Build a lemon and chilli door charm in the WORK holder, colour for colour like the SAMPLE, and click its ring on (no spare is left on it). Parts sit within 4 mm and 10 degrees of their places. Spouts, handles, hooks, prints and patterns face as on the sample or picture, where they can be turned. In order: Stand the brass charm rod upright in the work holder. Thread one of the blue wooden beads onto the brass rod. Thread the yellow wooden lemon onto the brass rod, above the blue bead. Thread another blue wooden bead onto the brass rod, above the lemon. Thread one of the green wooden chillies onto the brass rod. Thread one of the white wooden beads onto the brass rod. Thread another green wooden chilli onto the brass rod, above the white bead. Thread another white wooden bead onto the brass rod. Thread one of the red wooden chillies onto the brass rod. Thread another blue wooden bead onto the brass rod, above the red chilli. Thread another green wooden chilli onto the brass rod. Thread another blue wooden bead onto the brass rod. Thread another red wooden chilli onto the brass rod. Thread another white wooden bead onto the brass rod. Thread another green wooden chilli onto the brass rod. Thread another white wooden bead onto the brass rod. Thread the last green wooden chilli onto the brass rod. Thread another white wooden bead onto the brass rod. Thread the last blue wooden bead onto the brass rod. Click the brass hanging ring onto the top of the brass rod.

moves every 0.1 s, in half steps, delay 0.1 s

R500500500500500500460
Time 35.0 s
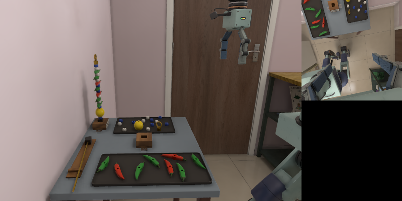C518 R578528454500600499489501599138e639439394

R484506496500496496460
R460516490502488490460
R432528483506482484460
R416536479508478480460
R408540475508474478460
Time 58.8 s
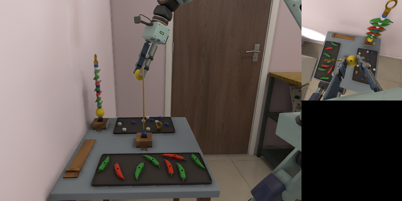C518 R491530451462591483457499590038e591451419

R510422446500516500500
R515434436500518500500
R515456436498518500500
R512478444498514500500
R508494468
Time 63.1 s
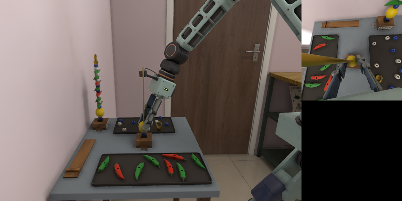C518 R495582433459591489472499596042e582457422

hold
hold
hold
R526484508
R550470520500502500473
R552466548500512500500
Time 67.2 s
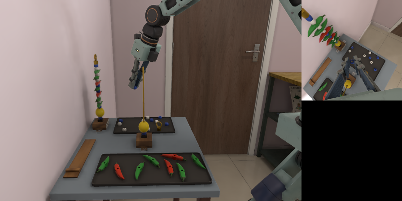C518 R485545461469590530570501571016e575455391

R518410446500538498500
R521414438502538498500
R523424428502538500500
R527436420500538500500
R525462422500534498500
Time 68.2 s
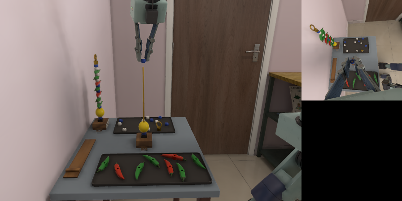C518 R494518433488590541596500527016e584451374

R498508498
R498516498
R500520500
R500522500
R500538500
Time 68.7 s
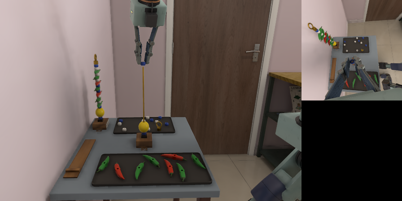C518 R494522433488591541596500527016e583452373

R500560500
R500580500
R500592500
R500598500
R500600500e468526482
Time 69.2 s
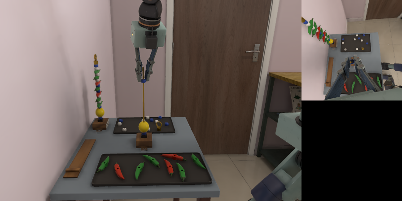C518 R494541433488590541596500527016e578456370

R500598500
R500598498
R500594500
R502582500
R500556498
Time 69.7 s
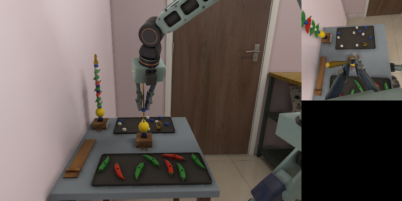C518 R494568433488590541596500527016e568464367

R500530500
R500512500
hold
hold
R500502500500500500510
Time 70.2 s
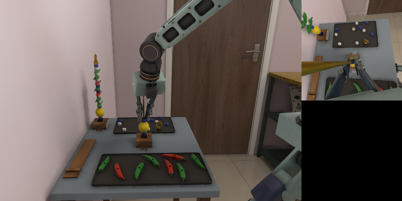C518 R494574433488590541596500528016e567466367

R500502500500500500509
hold
hold
hold
hold
R506486480
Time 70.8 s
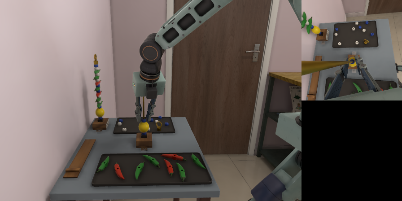C518 R494574433488590541596500528025e567466367

R512474456500502500497
R515470432500512500500
R511480418500522500500
R501500412500528498500
R495522412500532498500
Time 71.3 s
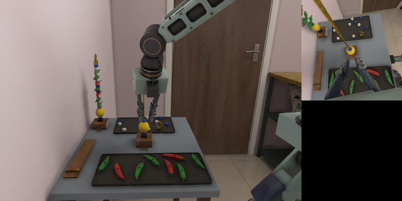C518 R496569415493590542599501514022e572466356

R489542416500534500500
R485554420500534500500
R483562426500534500500
R485564434498532500500
R486556442498528500500
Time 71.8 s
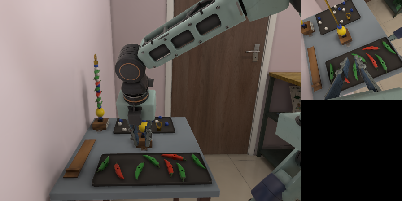C518 R492583394507590542598501482022e564483344

R488542456498520500500
R494524476500510500500
R498506494500504502500
R500500500
hold
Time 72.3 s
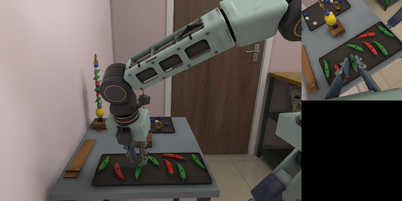C518 R490589388511590541596501472022e561490343

R500502500
R500514500
R500528500500502500500
R500532500
R500524500
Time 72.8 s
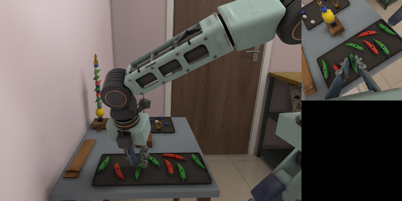C518 R490593388511590541596501472022e559493343

R500512500
R500504500500500500487
hold
R500502500
hold
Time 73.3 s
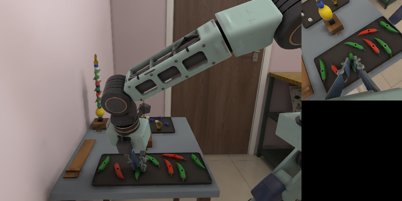C518 R491595388511590541596501472014e559494342

hold
R498472504500498500494
R498442510500494500504
R498416522498488500500
R496406532500484500500
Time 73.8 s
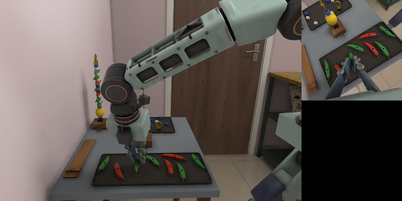C518 R490585390509591541597501476014e562486344

R494398540500482500500
R494400540500484498500
R492402542500486498500
R490402542502488500500
R490400544502488500500
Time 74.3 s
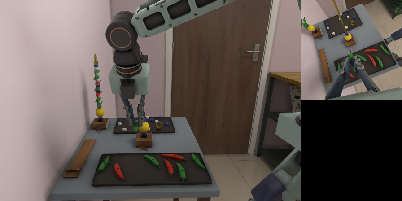C518 R488557401503591542600501490014e568472352

R490404544502488500500
R490404548500490498500
R490406550500492500500
R494408554500494500500
R500412558502496500500e500486532
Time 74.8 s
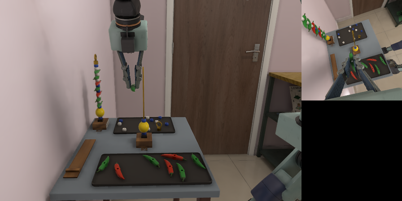C518 R486531414500591542600501499014e571464363

R509422568500496500500e504484532
R521438572e510478534
R533468568
R538498552
R526506528
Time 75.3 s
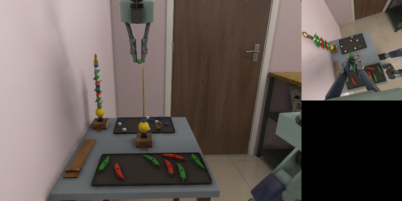C518 R493519432499591541600501501014e574458370

hold
hold
hold
R500508500
R500514500
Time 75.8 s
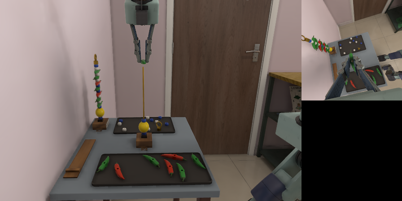C518 R494520433499591542600501501014e575458370

R498518500
R498522500
R500542500
R502564500
R500580500
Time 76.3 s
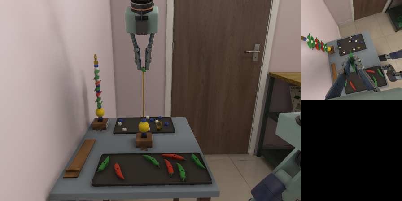C518 R494530433499591542600500501014e574459369

R498588498
R500592498
R500592500
R500590500
R500588500
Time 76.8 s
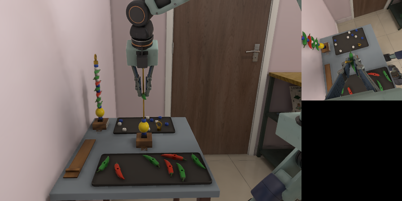C518 R493554433499591542600500501014e568465366

R502584500
R500572500
R500548500
R500526498
hold
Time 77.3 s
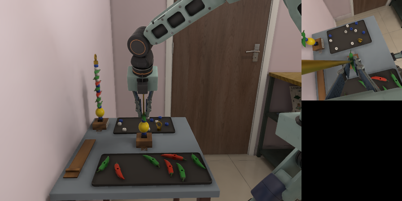C518 R493571433499591542600501501014e563470364

R500502500
hold
hold
R500500500500500500510
R500500500500500500508
hold
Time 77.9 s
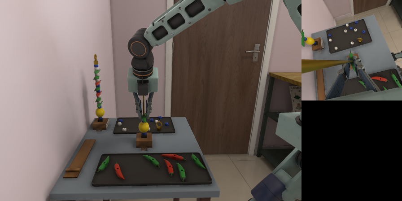C518 R494571433499591542600501501019e563471364

hold
hold
hold
R500488478
R504472456500498500503
R524456452502488500500
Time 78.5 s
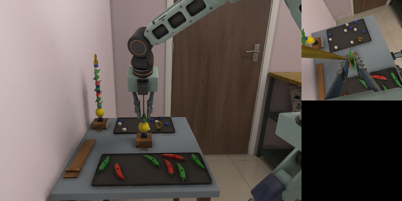C518 R494568428499591542600501502023e566469362

R546454470502480500500
R560468512500476500500
R560488554498474498500
R543508582500474498500
R521524590500476500500
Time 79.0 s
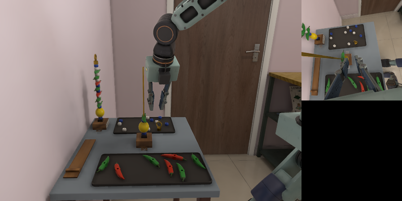C518 R507562435489591541597501524025e580455368

R501534592500478500500
R489540592500478498500
R477544588500478500500
R469546584500480500500
R465548582500482500500
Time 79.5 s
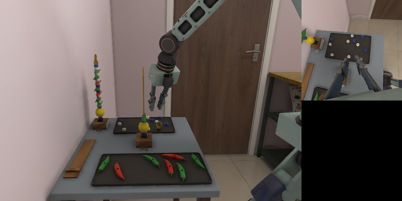C518 R504573459482591538590500543025e570458387

R459550580500482502500
R457550576500482502500
R457550572500484502500
R463546562500488502500
R472536548500492502500
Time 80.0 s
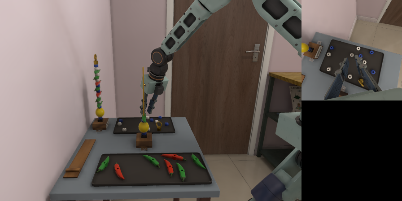C518 R494587479477591535583499556025e561470408

R484518524500494502500
R494506508
hold
hold
hold
hold
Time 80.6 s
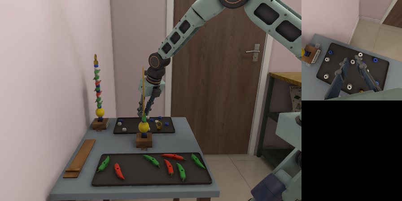C518 R491589482475591535581500558025e560472412

R500514498
R500530498
R500532500
R500524500
R500512500
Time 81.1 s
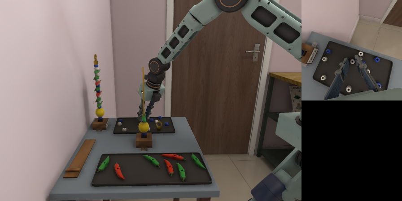C518 R491595482475591535581500558025e558475413

R500504500500500500486
R500502500
hold
R500502500
hold
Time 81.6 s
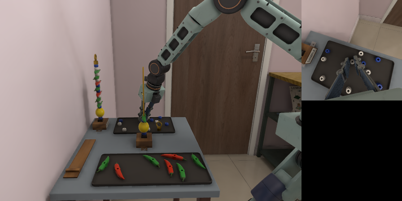C518 R491596482475590535581500558017e557476413

R500502500500500500494
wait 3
R500474498
R500442494
R498414482500502500500
R496406470500504500500
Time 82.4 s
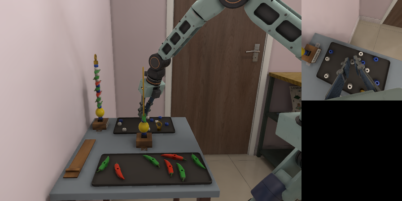C518 R491585480475590535581500558017e561470409

R496404460
R498404454500504498500
R500406452
R498406450
R500408452500502500500
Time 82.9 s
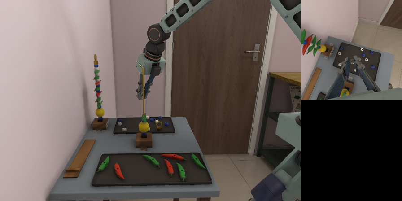C518 R491559468476591535583500556017e571458397

R502406450500504500500
R504406448
R504408446500504498500
R504412444
R505416438500502500500
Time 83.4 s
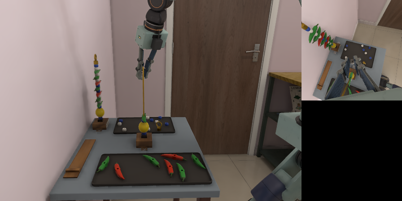C518 R492534454477591536585500553017e583450388

R507422430500502500500
R507432424500504500500
R505456428
R503480438
R500494464
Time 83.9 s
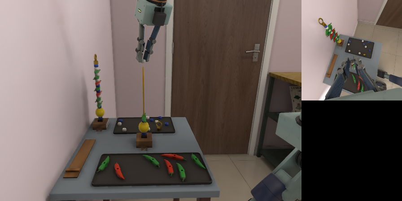C518 R494519435478590537586500552017e592446383

R500500486
hold
hold
R498508500
R498514500
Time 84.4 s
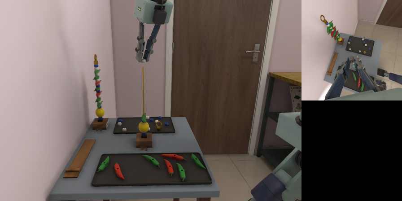C518 R494519433478591536586500552017e593446383

R500518500
R500520500
R500532500
R500548500
R500570500
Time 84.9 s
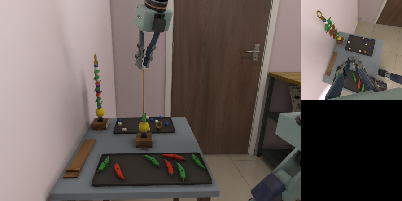C518 R494527433478591536586500552017e591446382

R500584500
R500590500
R500592500
R500592500
R500590500
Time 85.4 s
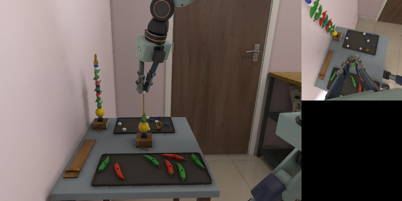C518 R494552433478590536586500552017e583451380

R500582500
R500572500
R502548500
R502526500
hold
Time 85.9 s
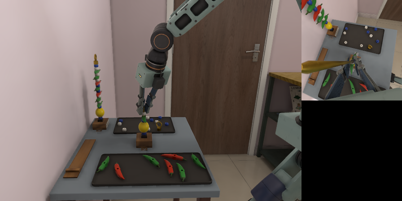C518 R494568433478590537586500552017e575456378

R500502500
hold
hold
R500500500500500500510
R500500500500500500508
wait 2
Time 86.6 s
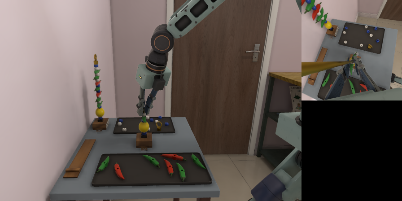C518 R494568433478590536586500552017e575456379

hold
hold
hold
hold
R512486478
R524474454500500500497
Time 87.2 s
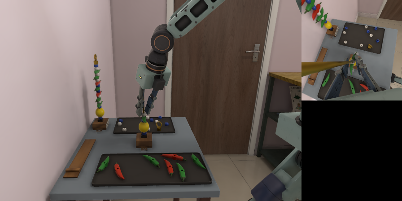C518 R494568433478590536586500552025e577455378

R533480430500498500500
R535502416500496498500
R527534416500496498500
R517562420500496500500
R507580432500496500500
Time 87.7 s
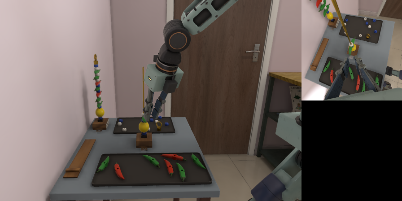C518 R502569413477591536584500554022e583453368

R502586440500496500500
R498576452
R500562462
R500532480498498500500
R500510494
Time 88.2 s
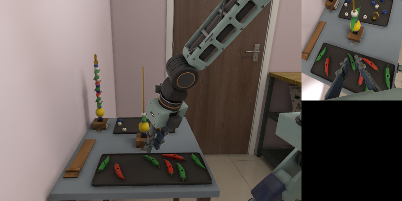C518 R502589399476590536583500556022e576462357

hold
hold
R500516500
R500530500
R500530500
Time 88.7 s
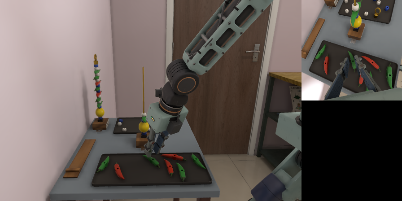C518 R502591399476591535583500556022e574464357

R500522500
R500514500
R500506500500500500487
R500502500
hold
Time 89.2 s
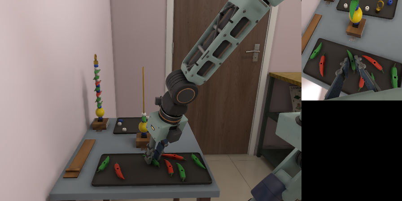C518 R502596399476590535583500556015e572466356

hold
R500474502500502500500
R502446504500506500494
R506420514500514500504
R510408526500522500500
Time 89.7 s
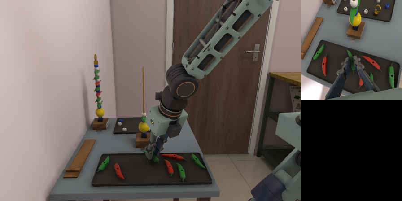C518 R502590400476590535584501555014e575462357

R512404534502526498500
R512404536502526498500
R512404536502524500500
R512406536500522500500
R508406538500522500500
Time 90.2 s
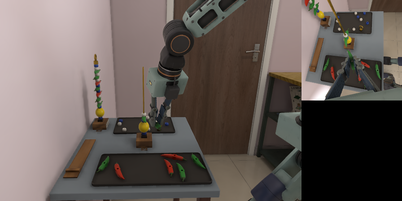C518 R506562409485591540594501533014e589451364

R506406538502522498500
R502406538502520498500
R498406540502518500500
R492406544500518500500
R486410546500518500500
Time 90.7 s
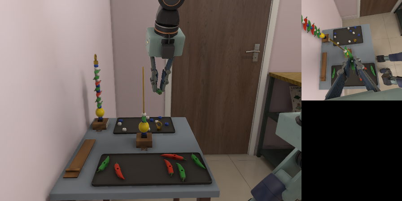C518 R507536419493591541599501515014e592448370

R470420548502516498500
R456434548502512498500
R446464542500510500500
R446490532500508502500
R466504518
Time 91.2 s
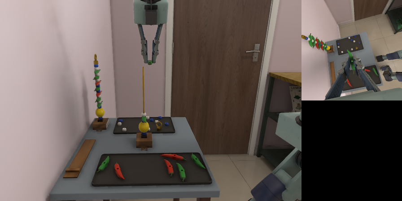C518 R497519431499591542600500502014e578455373

hold
hold
R500500500
hold
R498508500
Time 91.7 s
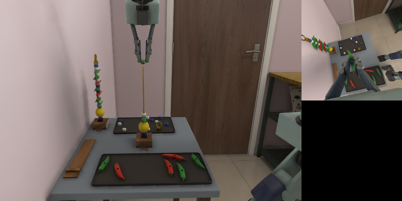C518 R494519433499591542600501502014e577455374

R500514500
R500520500
R500526500
R500548500
R500572500e486516482
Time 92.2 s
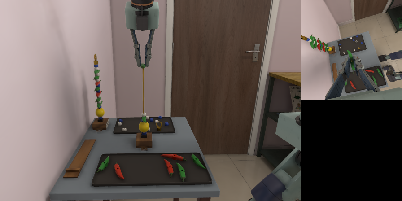C518 R494525433499591542600501502014e576456373

R500588500e480520480
R500596498e478520486
R500598500e476520490
R500596500500500500500e474524490
R500590500e474526492
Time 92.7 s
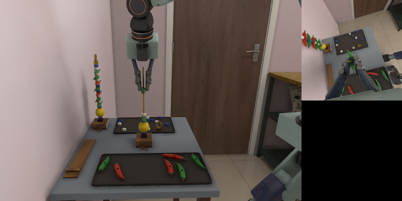C518 R494550433499591542600500502014e570462368

R500578500
R500554500
R500528498
R502510498
hold
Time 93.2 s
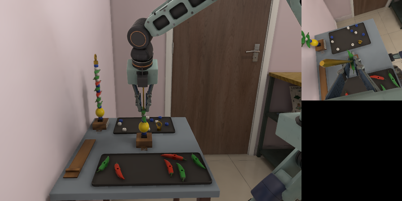C518 R494565433499591542600500502014e566467367

R500502500
hold
R500502500500500500510
R500502500500500500508
hold
